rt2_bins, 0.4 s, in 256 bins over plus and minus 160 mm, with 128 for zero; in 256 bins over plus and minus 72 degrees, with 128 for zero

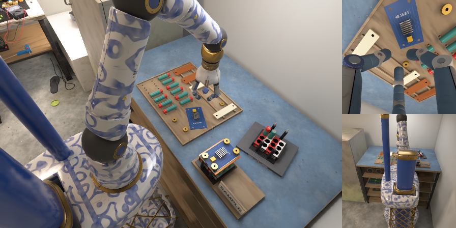R 483 55 975, 1 -1 -100, -18 98 -1, 29, tips 0 -23 147, 19 11 146, -20 11 147. Base. Camera 16 -317 1597, 38 48 -79, 79 -61 2

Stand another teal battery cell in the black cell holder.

0 98 196 129 129 128 118 201 128 128 128 128 128 128 128 128 128 128 128 128
